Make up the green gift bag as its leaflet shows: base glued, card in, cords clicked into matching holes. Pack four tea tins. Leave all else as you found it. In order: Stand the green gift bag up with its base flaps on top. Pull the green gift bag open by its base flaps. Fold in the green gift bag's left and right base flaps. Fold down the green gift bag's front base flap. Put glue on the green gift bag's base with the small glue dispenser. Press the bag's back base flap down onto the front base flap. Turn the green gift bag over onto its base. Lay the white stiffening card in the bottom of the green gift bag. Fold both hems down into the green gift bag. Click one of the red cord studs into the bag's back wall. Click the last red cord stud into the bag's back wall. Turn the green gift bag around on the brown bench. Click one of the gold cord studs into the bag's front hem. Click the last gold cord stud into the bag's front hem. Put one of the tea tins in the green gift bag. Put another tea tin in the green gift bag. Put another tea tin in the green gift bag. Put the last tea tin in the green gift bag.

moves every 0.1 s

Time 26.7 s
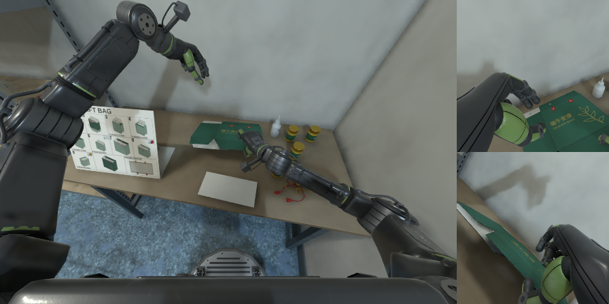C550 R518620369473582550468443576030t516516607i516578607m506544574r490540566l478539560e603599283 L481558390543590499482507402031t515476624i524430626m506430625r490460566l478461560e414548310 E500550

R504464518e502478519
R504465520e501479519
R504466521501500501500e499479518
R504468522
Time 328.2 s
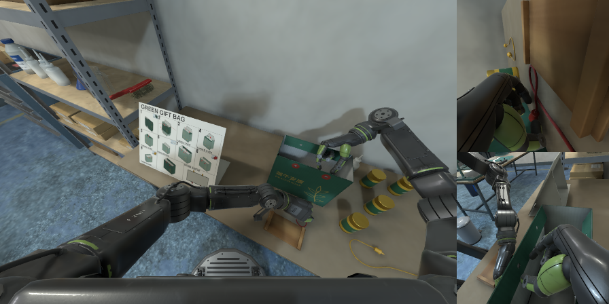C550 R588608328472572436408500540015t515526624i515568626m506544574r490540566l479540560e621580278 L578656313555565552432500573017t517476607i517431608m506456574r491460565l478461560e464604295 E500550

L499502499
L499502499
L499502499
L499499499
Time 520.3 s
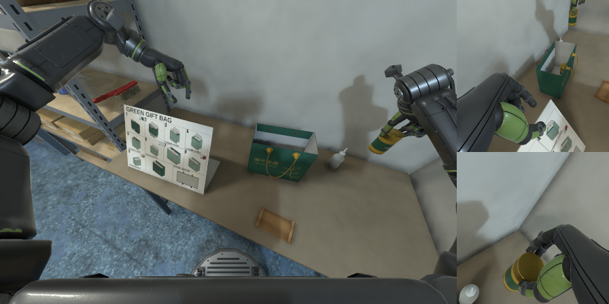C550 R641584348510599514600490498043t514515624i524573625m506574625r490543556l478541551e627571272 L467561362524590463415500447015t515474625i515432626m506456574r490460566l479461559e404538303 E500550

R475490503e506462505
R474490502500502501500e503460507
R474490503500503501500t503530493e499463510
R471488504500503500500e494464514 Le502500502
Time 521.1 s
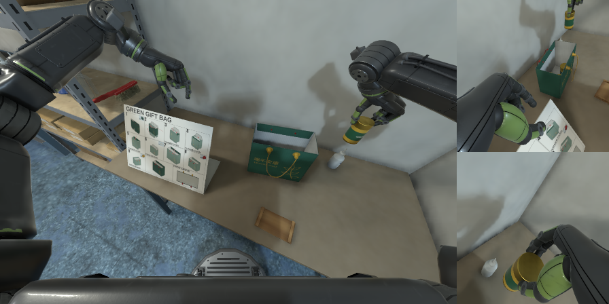C550 R612576353511599513599491489043t515515624i524573625m506574625r490543556l478541551e623538283 L467561362524590463415500447015t515474625i515432626m506456574r490460566l479461559e404539303 E500550

R451491510500504500500e469470529
R451495510500504500500e466476529
R451499511500504500500e463482529
R450502511500504500500e459484528
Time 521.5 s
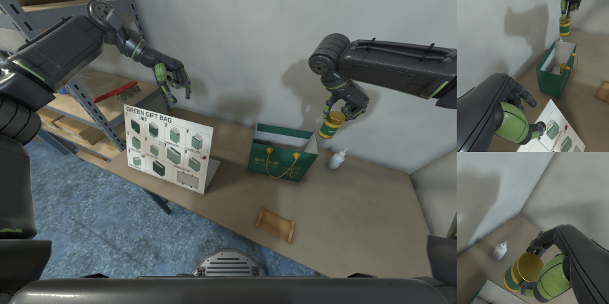C550 R591575359512599512598491482043t515515624i524573625m506574625r490543556l478541551e608527296 L467561362524590463415500447015t515474625i515432626m506456574r490460566l479461559e404539303 E500550

R451503511500504500500e455483526
R451503512500504501500e450481523
R451503511500504501500e447483520
R457502509500503500500e453491516
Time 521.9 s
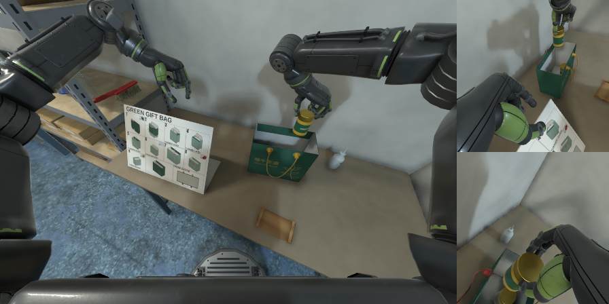C550 R569577364512599511597491476043t515515624i524573625m506574625r490543556l478541551e588519305 L467561362524590463415500447015t515474625i515432626m506456574r490460566l479461559e405539303 E500550

R477501505e474498509
R495500500
R502499498
hold
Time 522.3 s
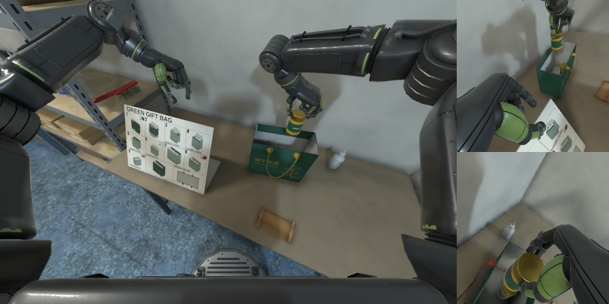C550 R565578365512599511597491476043t515515624i524573625m506574625r490543556l478541551e581518307 L467561362524590463415500447015t515474625i515432626m506456574r490460566l479461559e404539303 E500550

hold
hold
hold
hold
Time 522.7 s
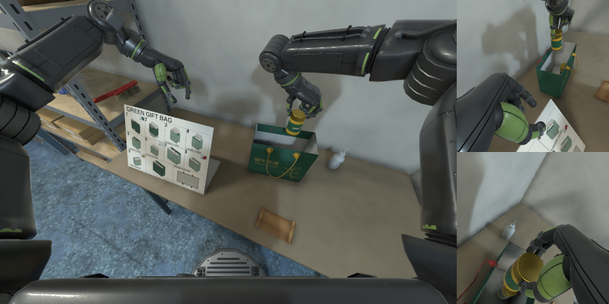C550 R565578365512599511597491476043t515515624i524573625m506574625r490543556l478541551e581518307 L467561362524590463415500447015t515474625i515432626m506456574r490460566l479461559e405539303 E500550

R502499498
R503500498
hold
hold
Rt504530492
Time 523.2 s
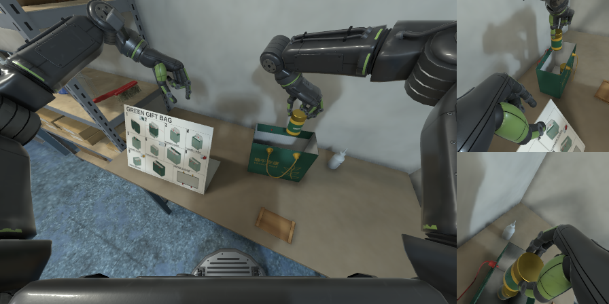C550 R566578365512599511597491476043t515515624i524573625m506574625r490543556l478541551e582518307 L467561362524590463415500447015t515474625i515432626m506456574r490460566l479461559e404539303 E500550

R500499499
R499512501501500500500
R497530503501499500500
R498541504
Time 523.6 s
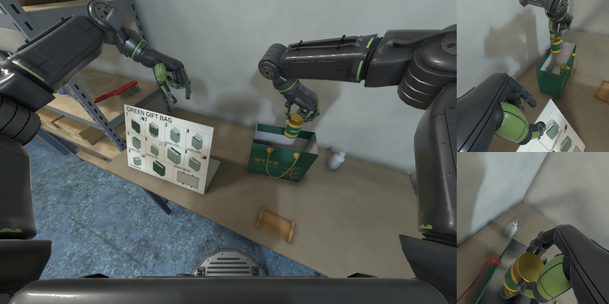C550 R565585366512599512597491476043t516515624i524573626m506574625r490543556l478541551e581522309 L467561362524590463415500447015t515474625i515432626m506456574r490460566l479461559e405539303 E500550

R500543504
R501544503e494524509
R502544502e492524509
R502543501e493526508
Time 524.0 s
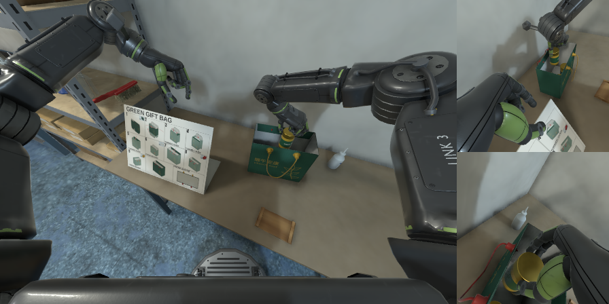C550 R565605368512599511597491476043t516515624i524573626m506574625r490543556l478541551e579532313 L467561362524590463415500447015t515474625i515432626m506456574r490460566l479461559e404539303 E500550

R503543501e494528507
R509542498t501530493e499525504
R516539494e507524501
R516534493e511526499
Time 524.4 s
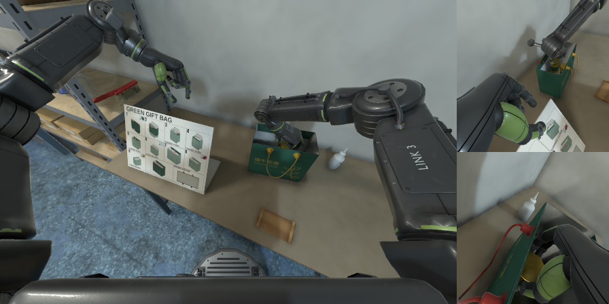C550 R569624368512599512597491476043t515515624i524573626m506574625r490543556l478541551e579543315 L467561362524590463415500447015t515474625i515432626m506456574r490460566l479461559e405538303 E500550

R511529494e506525500
R505517497 Le502497501
R501506499
hold
